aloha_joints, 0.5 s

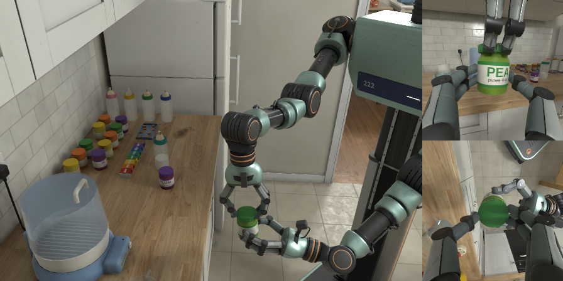R joints 61 -15 42 0 -102 -124, 665 -59 1120, -1 13 -99, -73 67 10, 44, tips 0 -31 145, 12 32 146, -12 30 146. L joints 30 -9 35 114 -59 -41, 659 -48 1067, 55 -81 21, -82 -57 -5, 47, tips 0 33 145, 12 -31 147, -12 -31 146. Torso joints 885. Camera 1188 428 1753, -55 -66 -51, -77 64 0
[0.525, -0.163, 0.617, 1.983, -1.028, -0.719, 0.37, 0.000, 0.033, 0.145, 0.012, -0.031, 0.147, -0.012, -0.031, 0.146, 1.064, -0.259, 0.729, 0.006, -1.781, -2.170, 0.35, 0.000, -0.031, 0.145, 0.012, 0.032, 0.146, -0.012, 0.030, 0.146, 0.885]

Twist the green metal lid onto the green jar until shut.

[0.523, -0.164, 0.623, 1.982, -1.025, -0.718, 0.26, 0.000, 0.009, 0.138, 0.012, -0.010, 0.142, -0.012, -0.012, 0.142, 1.057, -0.254, 0.738, 0.009, -1.785, -1.040, 0.24, 0.000, -0.008, 0.137, 0.012, 0.012, 0.141, -0.012, 0.010, 0.141, 0.885]
